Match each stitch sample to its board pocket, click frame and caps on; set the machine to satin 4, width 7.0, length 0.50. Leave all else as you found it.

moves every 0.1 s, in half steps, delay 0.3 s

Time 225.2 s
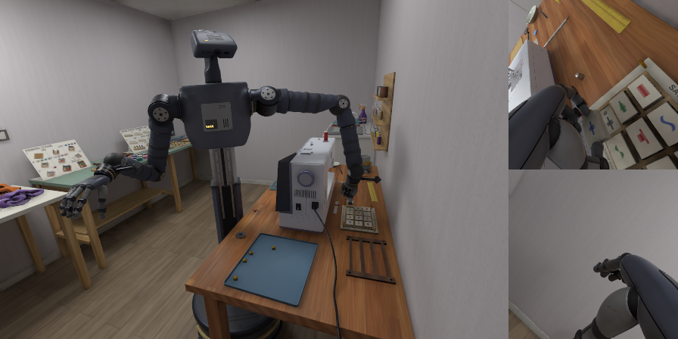C517 R362580418496585447493447415096t515488623i521606624m504606625r487607622l472604602e366586536 L610649545480598494467488406025t516480607i516426607m507455563r490458556l478459551e589523536

hold
hold
L500500500
L500502500501500498500
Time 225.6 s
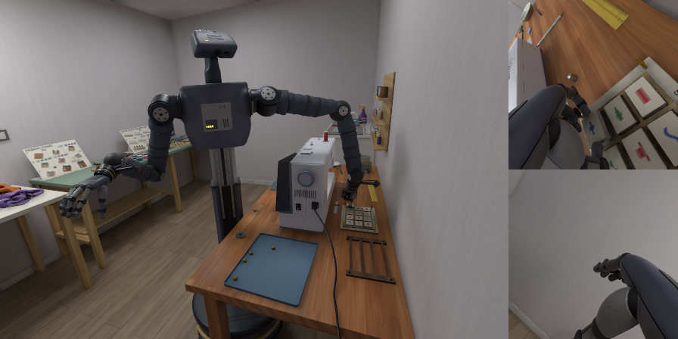C517 R362580418496585447493447415096t515488623i521606624m504606625r487607622l472604602e366586536 L611653546481598493467487407025t516480607i516426607m507455563r490458556l478459551e589527533

L500506500498502489500
L498508499494502480500
L497512501495500485500
L497512501497500493500
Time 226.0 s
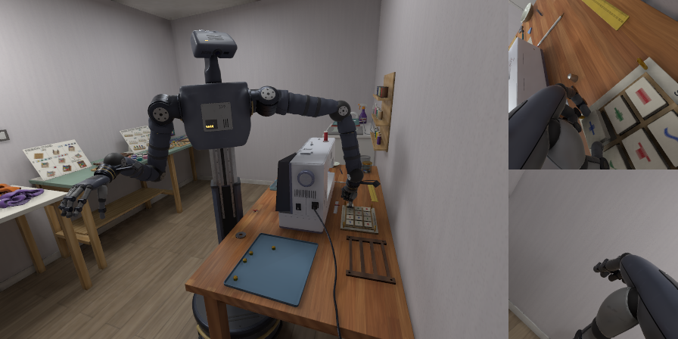C517 R362580418496585447493447415096t515488623i521606624m504606625r487607622l472604602e366586536 L611654546482598494466488407025t516480607i516426607m507455563r490458556l478459551e589527533

L500510504
L498506506502500501500
L500502504505502510500
L502502501508502517500
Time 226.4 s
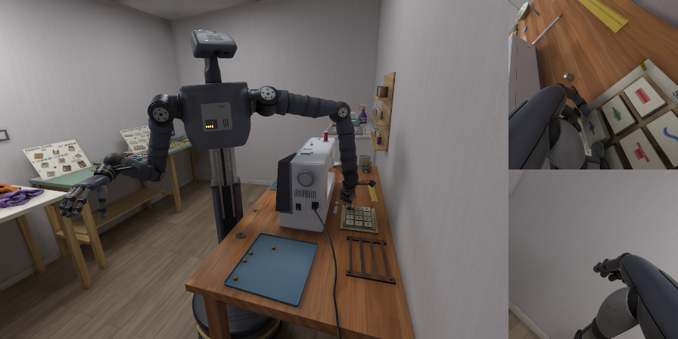C517 R362580418496585447493447415096t515488623i521606624m504606625r487607622l472604602e366586536 L611656546491599491465488407025t516480607i516426607m507455563r490458556l478459551e588528532

L502502501506502513500
hold
L499502502499500502500
hold
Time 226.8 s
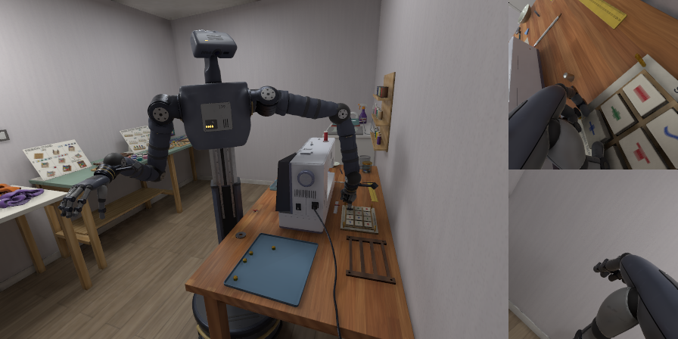C517 R362580418496585447493447415096t515488623i521606624m504606625r487607622l472604602e366586536 L610657546483598495464489407025t517481607i516427607m507455563r490458556l478459551e588530532

hold
L500500500
hold
hold
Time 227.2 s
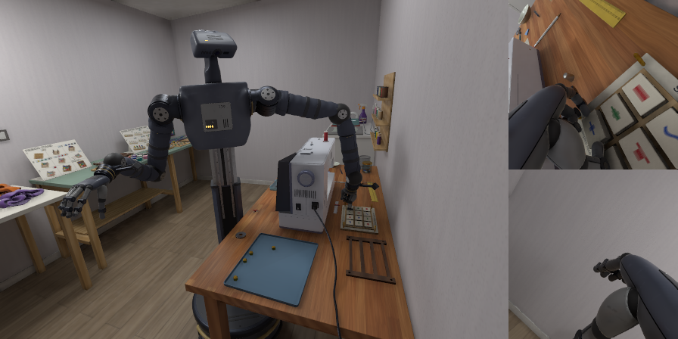C517 R362580418496585447493447415096t515488623i521606624m504606625r487607622l472604602e366586536 L610657546482598495464488407025t517481607i517427607m507455563r490458556l478459551e588530532

hold
Lt501493498i501506498r499499500
Lt500497499i500503499r500499500
Lt500501500i500499500r500501500
Lt499502500i500498500r500501500
Lt499503501i499497500
Lt499504503i499496501
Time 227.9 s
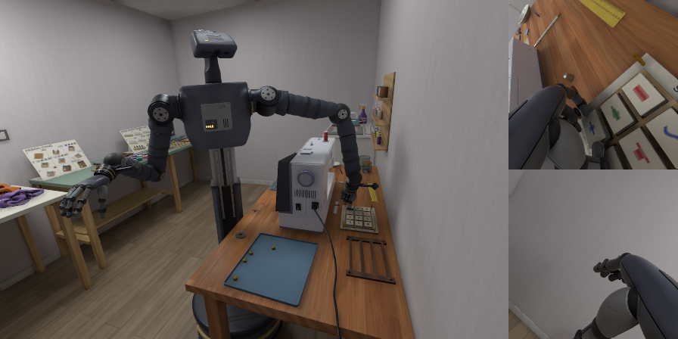C517 R362580418496585447493447415096t515488623i521606624m504606625r487607622l472604602e366586536 L610657546482598495465488407025t517481607i516426607m507455563r490457556l478459551e588530532

hold
Lt500503502
hold
L499488497503500499500t500503501
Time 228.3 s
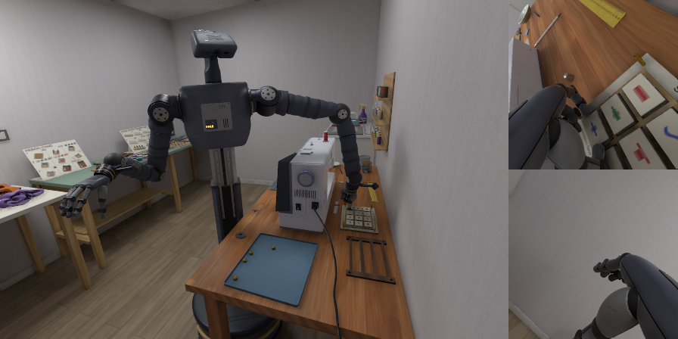C517 R362580418496585447493447415096t515488623i521606624m504606625r487607622l472604602e366586536 L611656547482598495465489407030t516484608i516423607m507455563r490458556l478459551e588530532

L498470496
L494448487504496498500t500500499i500499501m500501503r500500502l500501501
L489434474501488498500m500500506r500503503l501502505
L480434449494476498500m500500506r500501506l501502505
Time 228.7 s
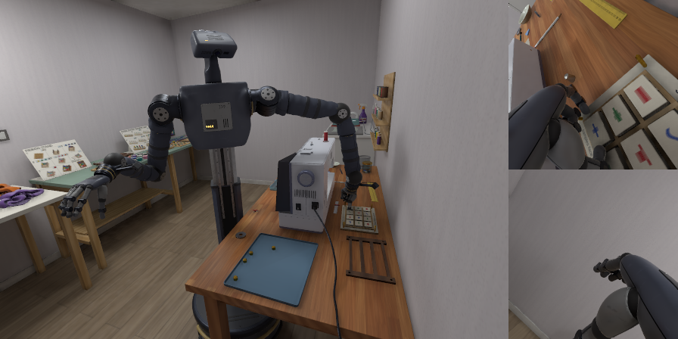C517 R362580418496585447493447415096t515488623i521606624m504606625r487607622l472604602e366586536 L611655547482598496465489407033t516486610i516422608m507455563r490458556l478459551e589527533

L471444427485464497500m500500506r500501504l501502504
L466452412481458497500t499500500m499501505r500501503l500500504
L465456413482458495500m499501504r500500502
L469464426484464495500r500500502l500500503
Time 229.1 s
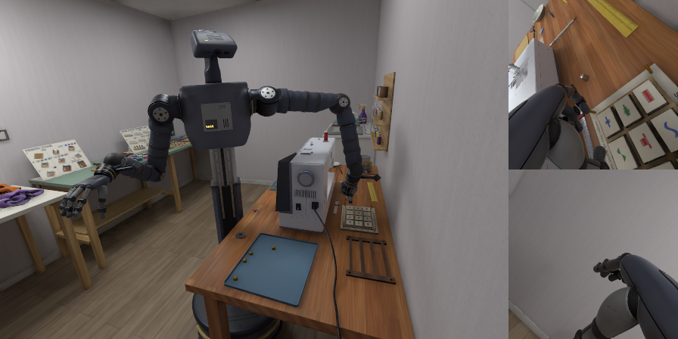C517 R362580418496585447493447415096t515488623i521606624m504606625r487607622l472604602e366586536 L608642539485598491476488404033t516486609i516421609m507456569r490460561l479461555e590516541

L476470442486472496500r500500502
L486482467492482497500r500500502
L494494487
L499500497r500499501
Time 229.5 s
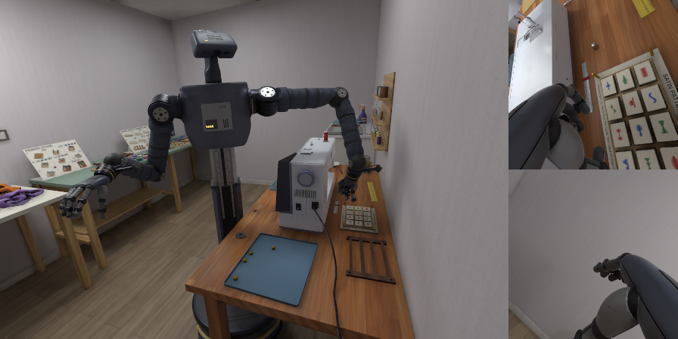C517 R362580418496585447493447415096t515488623i521606624m504606625r487607622l472604602e366586536 L601633521494597476503476403032t515486609i516421609m506457574r490460564l478461559e589511545

hold
L501500498t500498498i500503499m500500501
L497494479503504499500t501495498i501505499
L493484455507508497500
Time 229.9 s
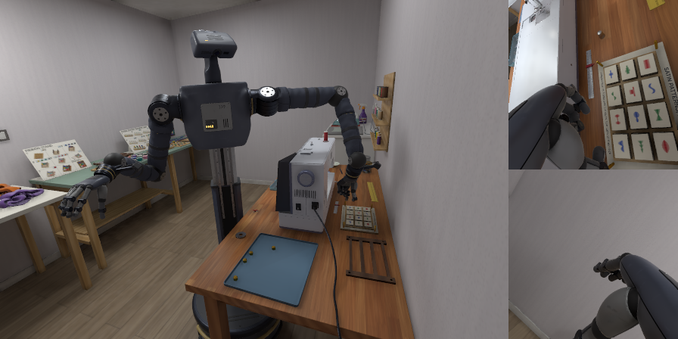C517 R362580418496585447493447415096t515488623i521606624m504606625r487607622l472604602e366586536 L600631518496596474508474404032t515486609i516421609m506457574r490460566l479461560e589511545

L492476428512512493500t501496499i501503499
L491472411514512490500t500499499i500503499m500500499
L487468399516514489500t500501500i500501500m500499500
L487466394516514489500t500499500i500502500
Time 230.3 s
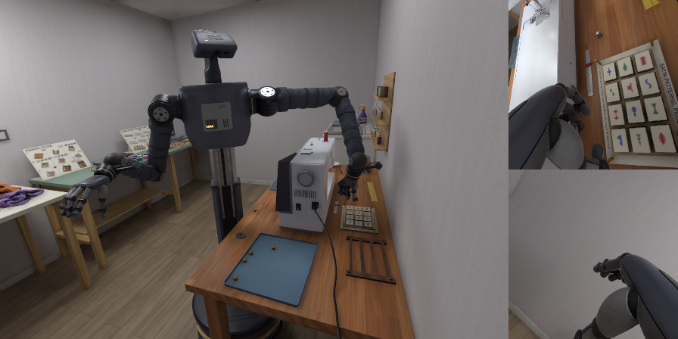C517 R362580418496585447493447415096t515488623i521606624m504606625r487607622l472604602e366586536 L600629512496597477504477403026t516481607i517425608m506457574r490460566l479461560e590513541

L487466394515514488500t500500501i500499500e495530416
L486468396516514486500t500499500e489526410
L488468404513514487500i500499500
L488474419512512489500
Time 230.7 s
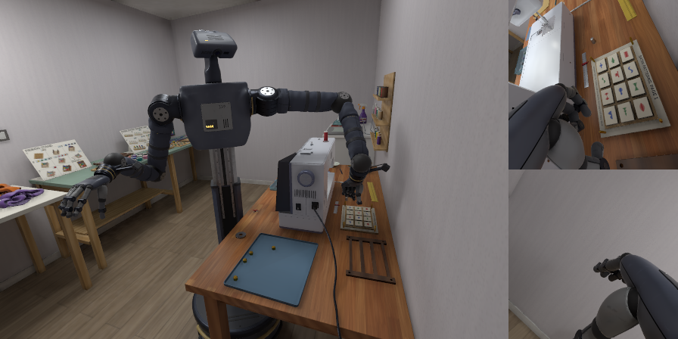C517 R362580418496585447493447415096t515488623i521606624m504606625r487607622l472604602e366586536 L597622491502599488493488401024t516480606i517427607m506456574r490460566l479461560e590520527

L492484450
L497494479502502497500
hold
hold
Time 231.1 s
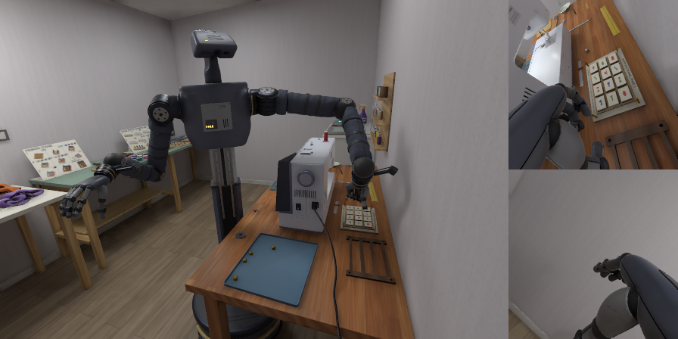C517 R362580418496585447493447415096t515488623i521606624m504606625r487607622l472604602e366586536 L595616472509600497483499401024t516480607i517426607m506456574r490460566l479461560e587524512

hold
hold
B500500497
B500500484
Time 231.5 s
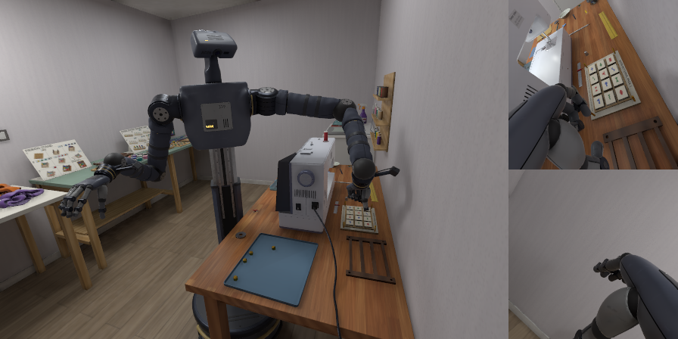C517 R362580418496585447493447415096t515488623i521606624m504606625r487607622l472604602e366586536 L595616471510599498483500401024t516480607i517426607m506456574r490460566l479461560e586524512

B500500465
R497500501 L497500498 B500500451
L495498497 B500500449
L496498498 B501500458
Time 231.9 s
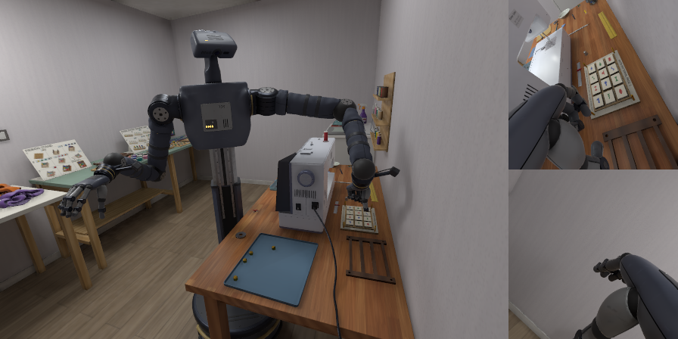C517 R361580420495585447492447415096t515488623i521606624m504606625r487607622l472604602e366586537 L594616469510599498481499402024t516480606i517426607m506456574r490460566l479461560e586524510

B501500475
hold
R504498500 L507502503
hold
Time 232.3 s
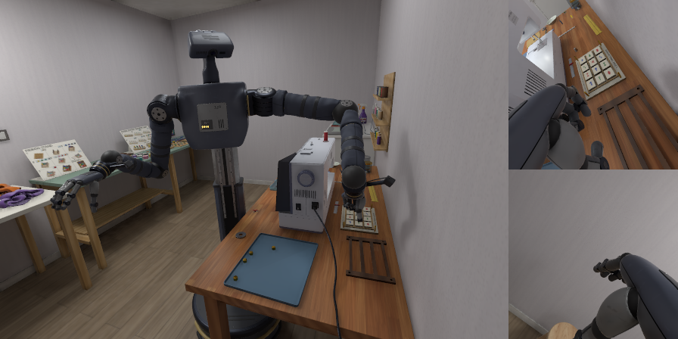C517 R343580434487585449479447418096t515488623i521606624m504606625r487607622l472604602e366585550 L581616448510599496467500406024t516480606i517426607m506456574r490460566l479461560e579525489

hold
hold
hold
hold
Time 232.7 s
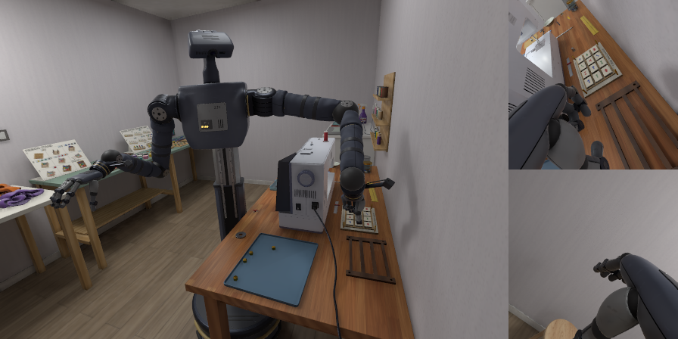C517 R343580434487585449479447418096t515488623i521606624m504606625r487607622l472604602e366586550 L582616448510599496467500406024t516480606i517426607m506456574r490460566l479461560e579524489

hold
R500504500 L500504500
R500518500e500518500 L500516500e500518500
R500534500e500536500 L500534500e500536500
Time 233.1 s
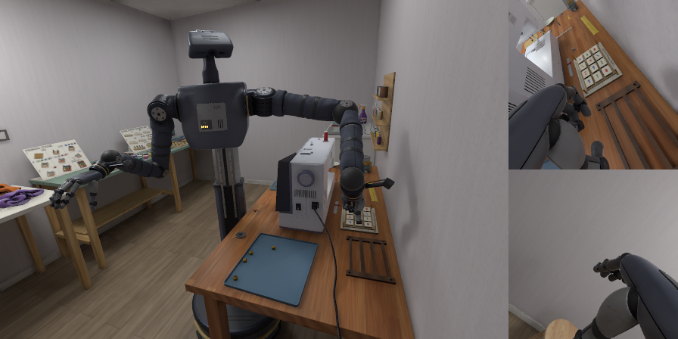C517 R343580434487585449479447418096t515488623i521606624m504606625r487607622l472604602e366586550 L582616448510599496467500406024t516480606i517426607m506456574r490460566l479461560e579524489

R500546500e502544501 L500548500e500546500
R500550500e503542503 L500552500e497546497
R500550500e503542503 L500548500e499544497
R500544500e500542500 L500542500e500542500
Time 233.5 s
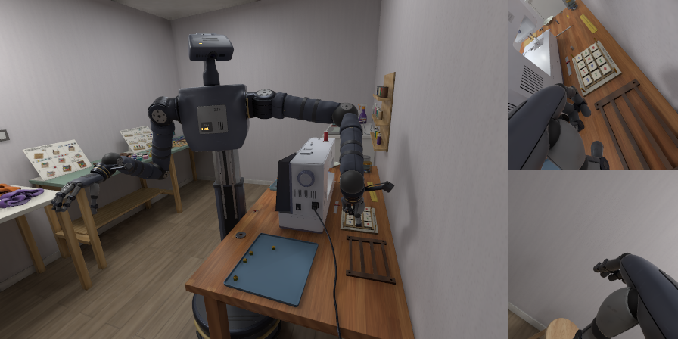C517 R343585434487585449479447418096t515488623i521606624m504606625r487607622l472604602e367591550 L582621448510599496467500406024t516480606i517426607m506456574r490460566l479461560e579531489

R500542500e500542500 L500540500e500542500
R500540500e500542500 L500542500e500542500
R500536500e498542499 L500538500e502540501
R500524500e493540495 L498524499e503534503
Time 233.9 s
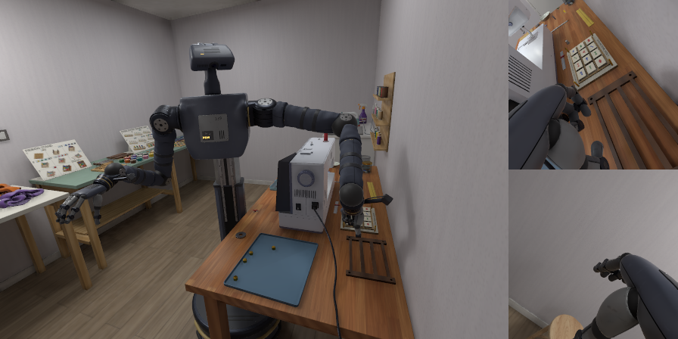C517 R343595434487585449479447418096t515488623i521606624m504606625r487607622l472604602e367600551 L582631448510599496467500406024t516480606i517426607m506456574r490460566l479461560e579540489

R497510501
L500500500
hold
hold
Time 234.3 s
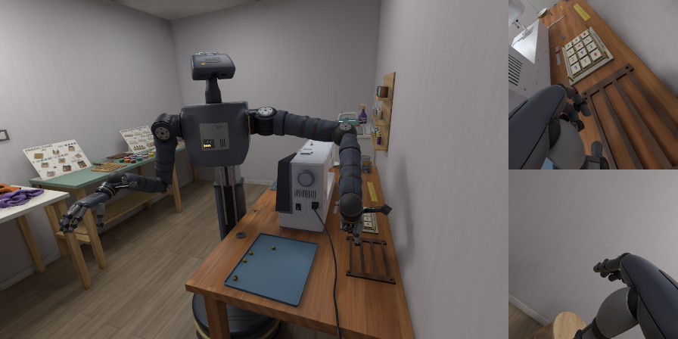C517 R343602434487585449479447418096t515488623i521606624m504606625r487607622l472604602e366608550 L582638448510599496467499406024t516480606i517426607m506456574r490460566l479461560e580547489

hold
L502512479
L504524454
L508534431
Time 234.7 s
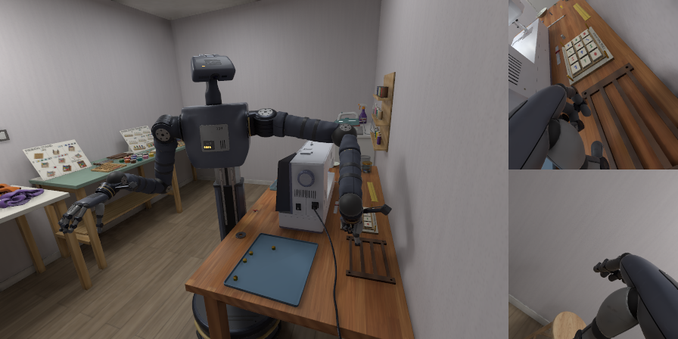C517 R343602434487585449479447418096t515488623i521606624m504606625r487607622l472604602e366608550 L582638448510599496467499406024t516480606i517426607m506456574r490460566l479461560e579547489

L510540421
L508544425
L507544438
L504544460
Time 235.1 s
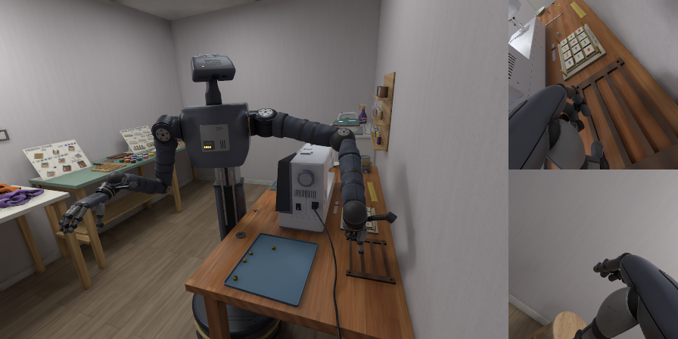C517 R343602434487585449479447418096t515488623i521606624m504606625r487607622l472604602e366608550 L583642439509599496467500406024t516480606i517426607m506456574r490460566l479461560e575551482

L502542481499502497500
L502526496
hold
L502500501500500500500
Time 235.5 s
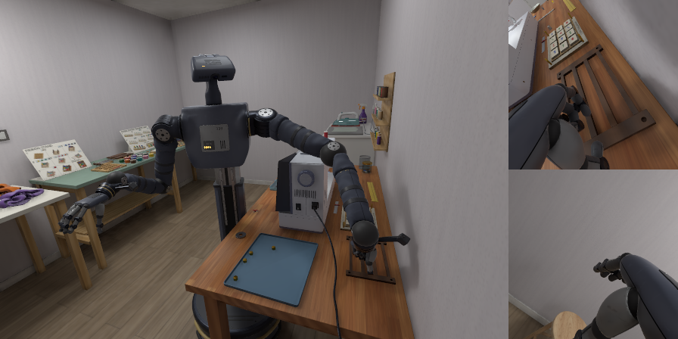C517 R342602434487585449479447418096t515488623i521606624m504606625r487607622l472604602e366608550 L584652426509600497467500406024t516480606i517426607m506456574r490460566l479461560e562560469

hold
hold
L496512498
L495524496
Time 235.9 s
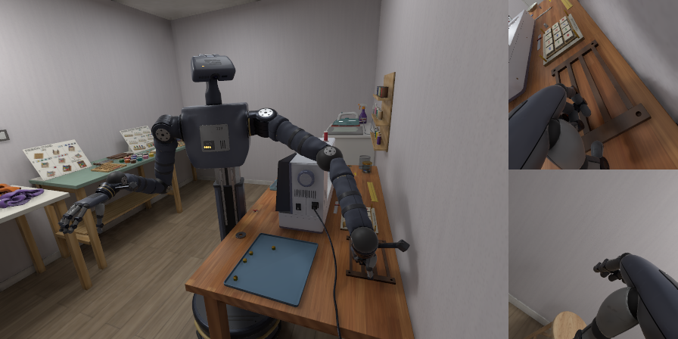C517 R343602434487585449479447418096t515488623i521606624m504606625r487607622l472604602e366608550 L585655426510599497466500406024t516480606i517426607m506456574r490460566l479461560e559563467

L495528496
L498524499
L499518502
L500512500
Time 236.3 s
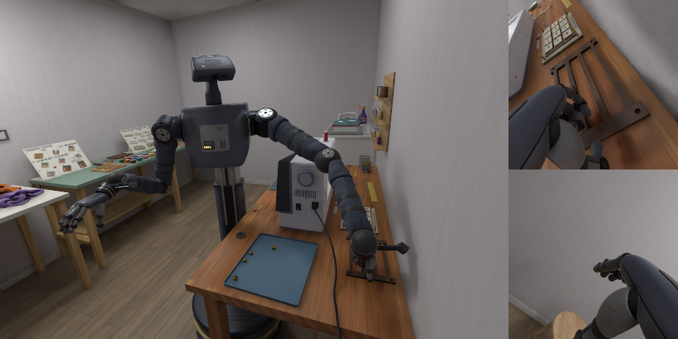C517 R343602434487585449479447418096t515488623i521606624m504606625r487607622l472604602e366608550 L584657426510599497466500406024t516480606i517426607m506456574r490460566l479461560e557565466

hold
hold
hold
R503500499 Lt501496500i500504500
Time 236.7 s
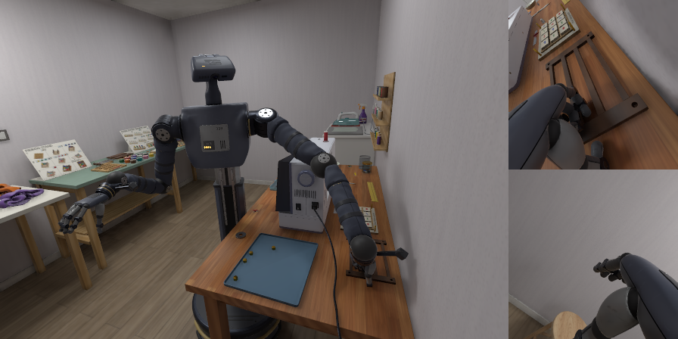C517 R342602434487585449479447418096t515488623i521606624m504606625r487607622l472604602e366608550 L584661425510599497466500406024t516480606i517426607m506456574r490460566l479461560e553568465

Lt501488501i501511501
Li501511501
L501504503500502500500t501491500i501510500
Lt500498500i500501500
L502506501500500500500t500498497i502509495m500500498r500500499l500499499
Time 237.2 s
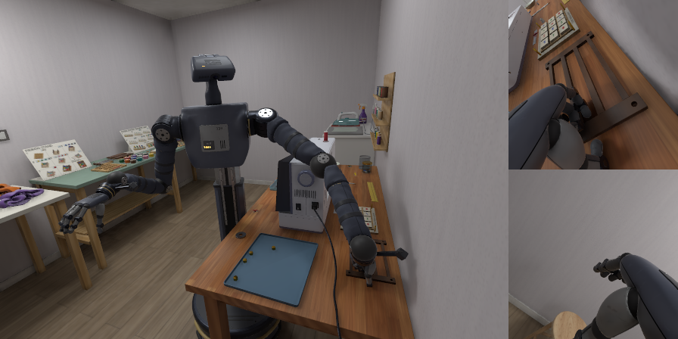C517 R343602434487585449479447418096t515488623i521606624m504606625r487607622l472604602e366608550 L584661425510599496466500406014t517473606i517433608m506456574r490460566l479461560e553568465

Lt501488493i504517490m500500497r500500497l501500497
Lt502480489i505523485m500500497l501500497
L500500500i502522486m501500497r500500497l501499497
L500486500503500499500t503476487i499525484m501500497r500500497l501499497
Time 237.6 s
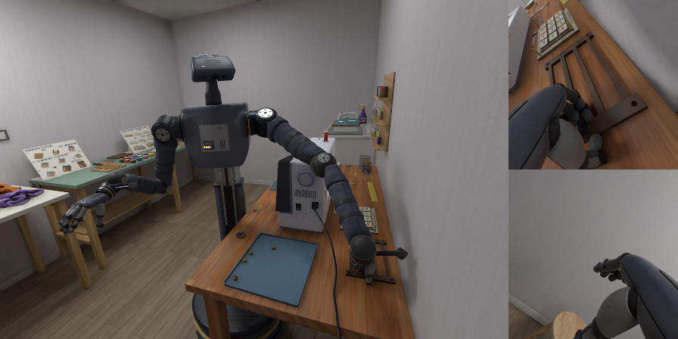C517 R343602434487585449479447418096t515488623i521606624m504606625r487607622l472604602e366608550 L584661425510599496466500406010t517472606i518436607m506456573r490460565l478461559e553568465

L500470500505500498500m500500497
L500450500508500497500m500500497r500500497l500500498
L500436504510498498500t503478487i505524483m500500497l500500498
L508436527510498498500t502480489i504523485m500500497r500499497l500500498
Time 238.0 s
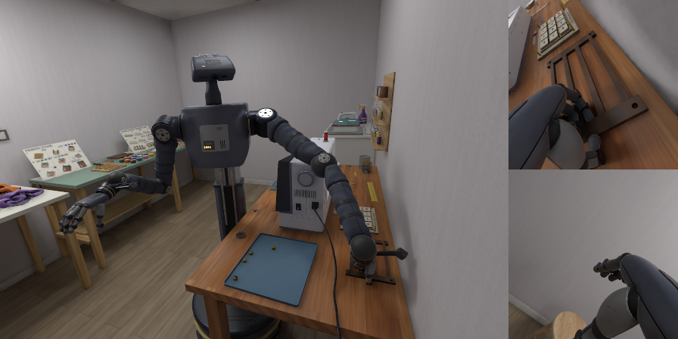C517 R343602434487585449479447418096t515488623i521606624m504606625r487607622l472604602e366608550 L584660425510599497466501406010t517471607i518437609m507456569r490460561l479460555e555566465

L516448555510500498500t502481489i504522486m500500497l500499498
L525470585t502482490i504521487m500500497
L528490601503500499500t502483491i504520488m500499498r499499499l500499499
L530498608t502484491l500499499
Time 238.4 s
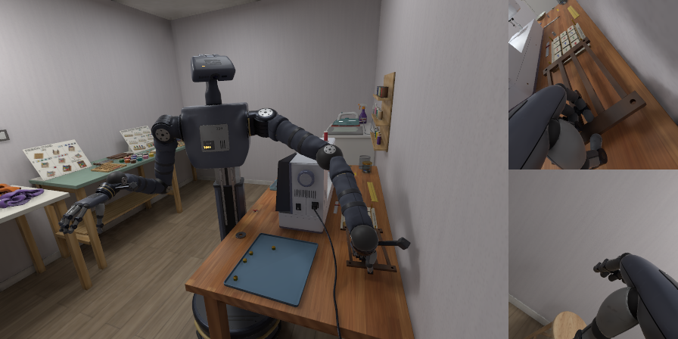C517 R343602434487585449479447418096t515488623i521606624m504606625r487607622l472604602e366608550 L584649427512599503466506406010t518471607i518437609m506456566r491460558l479460553e561560468

L529500606i504519488r499499499
L528500608502502501500t501485492i504518489r500499499
L530500608r500498499
L530500608
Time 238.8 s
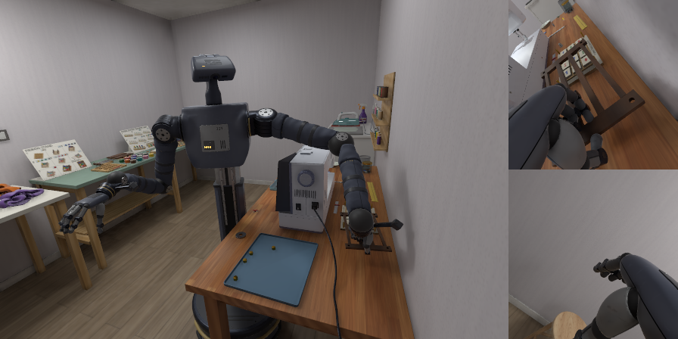C517 R343602434487585449479447418096t515488623i521606624m504606625r487607622l472604602e366608550 L591645450513599505466509406010t518471607i517437609m506455563r490458557l478459551e578551488

L531498607
L528498603
L526498596
L523500584502502501500
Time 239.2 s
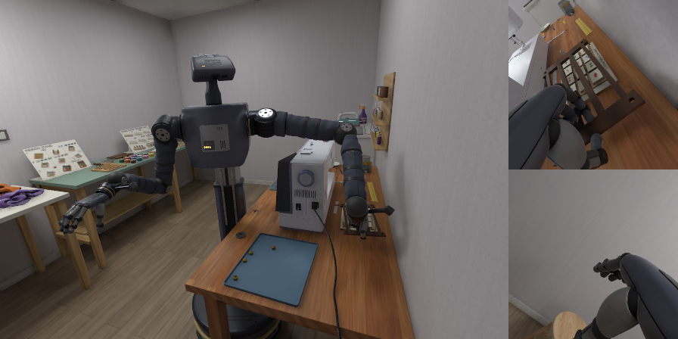C517 R343602434487585449479447418096t515488623i521606624m504606625r487607622l472604602e366608550 L597645473513599505465509407010t518471607i518437609m506455563r490457556l478458551e585544504

L518502569
L512508549
L507516529
L503512512
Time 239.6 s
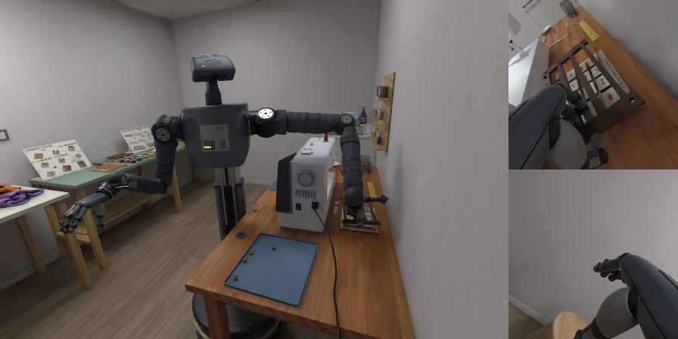C517 R343602434487585449479447418096t515488623i521606624m504606625r487607622l472604602e366608550 L602645493513599505464509407010t518471607i518437609m506455563r490457556l478458551e587538515

hold
hold
L500504500500506500500
L500508500499510502500
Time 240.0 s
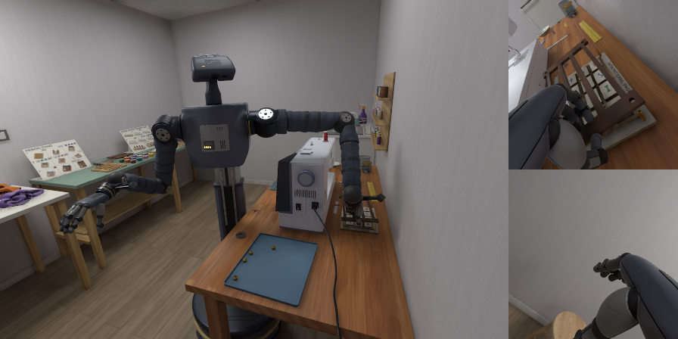C517 R343602434487585449479447418096t515488623i521606624m504606625r487607622l472604602e366608550 L603647498513599505464509407010t519471607i518437609m506455563r490457556l478458551e587537516

L499510502499512502500
L500508500499512502500
hold
L500500500
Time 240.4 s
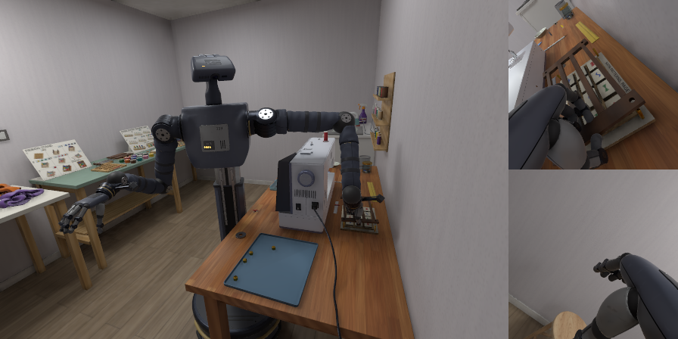C517 R343602434487585449479447418096t515488623i521606624m504606625r487607622l472604602e366608550 L603649498512599504460509409010t519471607i518437609m506455563r490457556l478458551e587538516

hold
hold
L502504501t500485492
L502508501502502501500
L499508502
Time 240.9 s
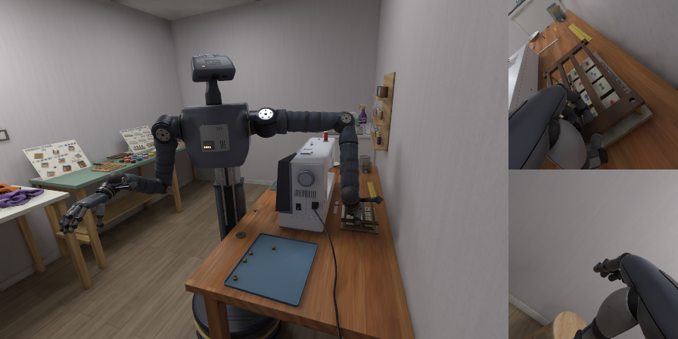C517 R343602434487585449479447418096t515488623i521606624m504606625r487607622l472604602e366608550 L603650498512599503456508411010t519471607i518437609m506455563r490457556l478458551e587538516

L499508502
L500508500
L500508500
hold
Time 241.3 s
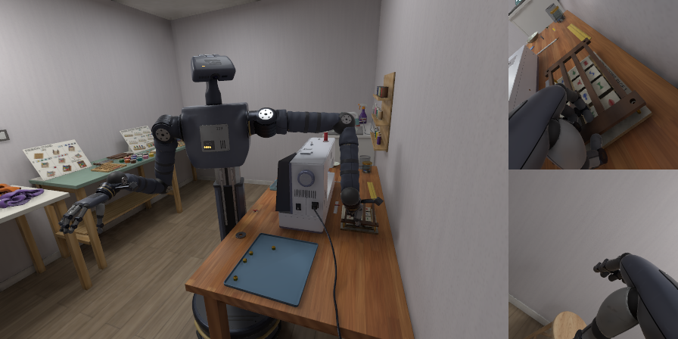C517 R343602434487585449479447418096t515488623i521606624m504606625r487607622l472604602e366608550 L603651498511599504455508411010t518471607i518437609m506455563r490457556l478458551e587538515

hold
Lt500485492i504519488
hold
hold
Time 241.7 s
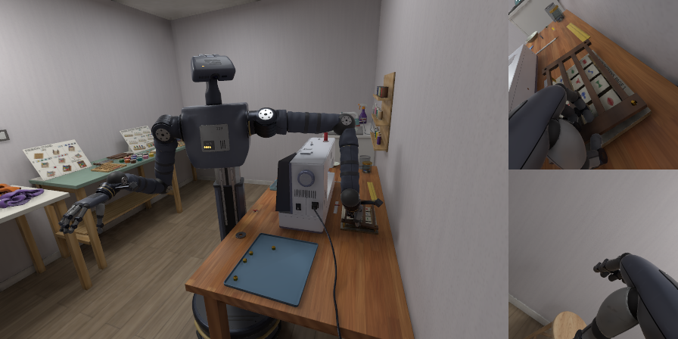C517 R343602434487585449479447418096t515488623i521606624m504606625r487607622l472604602e366608550 L604652498511599504455508411010t518471607i518437609m506455563r490457556l478458551e587539514

L498494499501498498500
L498488499
L498484499
L500484500
L500490500
hold
